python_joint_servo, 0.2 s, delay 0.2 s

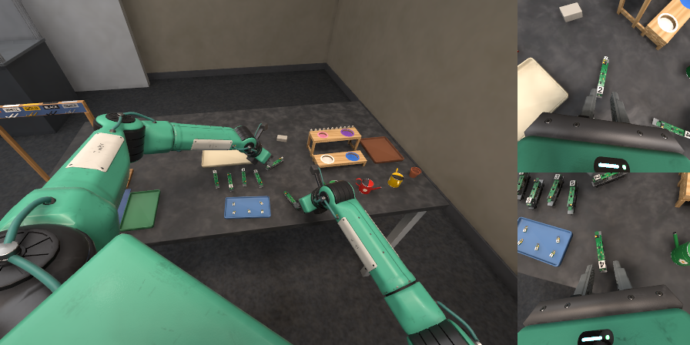R joints 40 -1 -54 71 -143 63 -10, 639 164 53, 28 50 -82, 87 -50 0, 36. L joints 70 49 -97 73 -104 32 15, 755 368 63, 53 -19 -83, -30 -95 2, 26. Torso joints 732. Camera 126 44 725, 60 35 -72, 50 -86 0
right.servo_j([0.706, -0.025, -0.948, 1.243, -2.498, 1.093, -0.166])
right.gripper.move(0.036)
left.servo_j([1.228, 0.848, -1.696, 1.271, -1.824, 0.554, 0.263])
left.gripper.move(0.026)
torso.move(0.732)

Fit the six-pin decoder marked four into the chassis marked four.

right.servo_j([0.706, -0.025, -0.948, 1.242, -2.498, 1.093, -0.167])
left.servo_j([1.279, 0.885, -1.688, 1.508, -2.058, 0.884, 0.971])
left.gripper.move(0.032)
